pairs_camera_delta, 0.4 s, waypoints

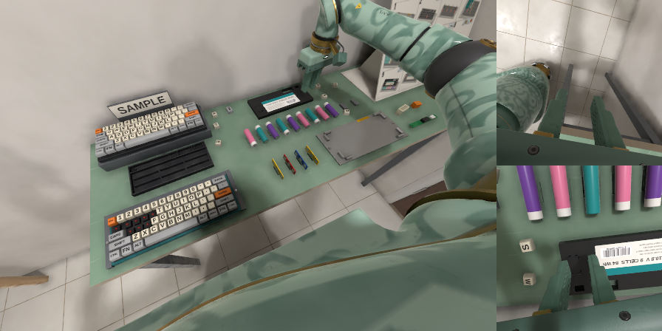R 203 -267 593, 0 51 86, -86 44 -26, 23. L -504 197 255, 0 50 87, -41 -79 45, 30. Base. Head -24 60. Camera 440, 0 -50 -87

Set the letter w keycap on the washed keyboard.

R: position x=+61 y=-44 z=+46 rotation rx=+0.4 ry=+6.9 rz=+11.4 | L: position x=+0 y=+0 z=+0 | head pan=+0.0 tilt=-0.1
